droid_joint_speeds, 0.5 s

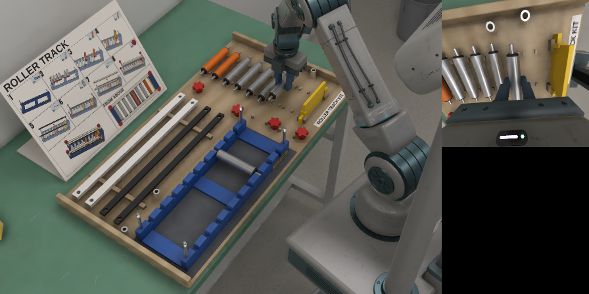R joints 3 41 -22 103 24 40 42, 543 -175 881, 0 0 -100, -99 -16 0, 24. Torso joints 538. Base. Camera -303 790 2088, 50 -42 -76, -68 -73 -4

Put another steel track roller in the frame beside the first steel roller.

[-0.68, -0.38, -0.37, 0.34, -0.01, 0.10, 1.16, 1.00, 0.000, 0.000, 0.000, 0.000]
